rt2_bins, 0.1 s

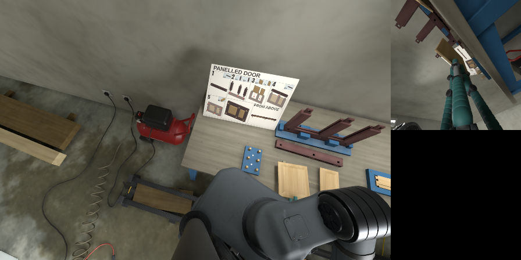R 265 -156 875, 91 41 -1, -1 -2 -100, 12. Base. Camera -12 204 1712, 33 23 -91, 57 -82 0

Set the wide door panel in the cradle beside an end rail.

0 132 130 135 124 128 152 255 128 128 128
